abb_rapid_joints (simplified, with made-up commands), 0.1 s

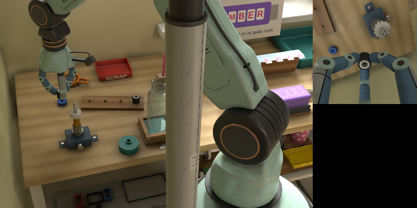R joints -23 30 96 -3 48 -83, 472 200 159, 0 0 -100, -31 95 0, 19, tips 0 -18 146, 15 9 146, -15 9 146. Torso joints 289. Base. Camera -378 503 889, 60 -45 -66, -56 -83 5
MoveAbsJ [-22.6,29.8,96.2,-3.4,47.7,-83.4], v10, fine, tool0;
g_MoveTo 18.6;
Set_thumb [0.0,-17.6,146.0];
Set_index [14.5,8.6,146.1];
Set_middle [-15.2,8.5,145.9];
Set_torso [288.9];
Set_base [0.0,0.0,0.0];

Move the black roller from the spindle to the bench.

MoveAbsJ [-21.8,37.6,87.2,-3.3,48.7,-83.3], v400, fine, tool0;
g_MoveTo 3.8;
Set_thumb [0.0,-10.4,142.8];
Set_index [4.6,2.4,141.0];
Set_middle [-5.8,3.3,141.1];
Set_base [0.0,-0.1,0.0];
